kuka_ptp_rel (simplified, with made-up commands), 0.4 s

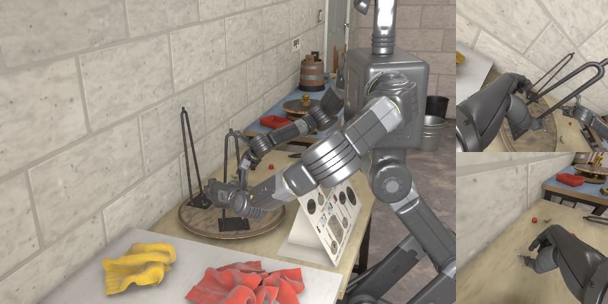R joints 15 42 -41 99 -5 -94 149, 434 -391 41, 52 -11 -85, -20 -98 0, 7, tips 15 31 124, 15 62 126, 6 43 75, -10 40 66, -22 39 60. L joints 81 54 -121 96 47 29 108, 452 105 218, -19 -95 -23, -98 19 4, 80, tips 15 1 124, 21 -94 125, 4 -94 126, -13 -95 122, -27 -95 107. Torso joints 331. Base. Camera 381 1360 818, 5 -93 -37, -100 -4 -4

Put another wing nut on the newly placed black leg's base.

R: PTP_REL {A1 0.33, A2 -0.63, A3 -1.87, A4 -3.02, A5 -0.41, A6 2.24, A7 1.84}
R: GRIP(6.9)
L: PTP_REL {A1 0.01, A2 -0.06, A3 -0.01, A4 -0.08, A5 -0.01, A6 0.02, A7 0.05}
L: GRIP(79.8)
